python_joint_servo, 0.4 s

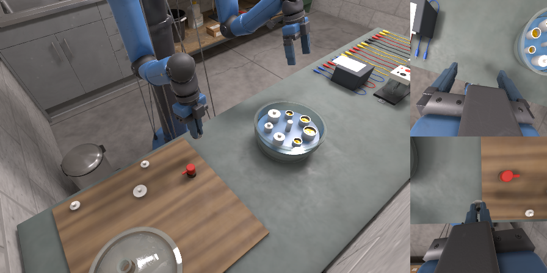R joints 10 1 121 1 -113 -9, 446 -274 105, 16 -1 -99, -1 -100 1, 11. L joints -1 8 126 -1 -111 1, 509 209 184, 39 0 -92, 0 -100 0, 94. Torso joints 747. Base. Camera 850 -601 663, -49 44 -75, 71 70 -5
right.servo_j([0.169, 0.021, 2.106, 0.020, -1.964, -0.150])
right.gripper.move(0.011)
left.servo_j([-0.020, 0.137, 2.196, -0.010, -1.934, 0.015])
left.gripper.move(0.094)
torso.move(0.747)
base.move(0.000, 0.000, 0.000)

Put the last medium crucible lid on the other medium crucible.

right.servo_j([-0.067, 0.187, 1.978, -0.016, -1.987, 0.070])
right.gripper.move(0.008)
left.servo_j([-0.020, 0.138, 2.196, -0.009, -1.933, 0.014])
